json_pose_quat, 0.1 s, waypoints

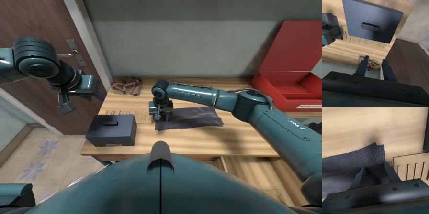R 460 -1 795, 0 0 -100, -6 100 0, 52. L 418 249 996, 40 0 -92, 0 100 0, 38. Base. Head 0 49. Camera 107 0 1297, 66 0 -75, 0 -100 0
{"right": {"position": [0.460, -0.001, 0.795], "rotation": [0.000, -0.029, 1.000, 0.000], "gripper": 0.052}, "left": {"position": [0.418, 0.249, 0.996], "rotation": [0.202, -0.001, 0.979, 0.000], "gripper": 0.038}, "base": [0.000, 0.000, 0.000], "head": [-0.001, 0.851]}

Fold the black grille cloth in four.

{"right": {"position": [0.460, -0.004, 0.801], "rotation": [-0.002, -0.031, 1.000, -0.002]}, "left": {"position": [0.418, 0.250, 0.996], "rotation": [0.202, -0.005, 0.979, 0.001]}, "head": [0.011, 0.841]}
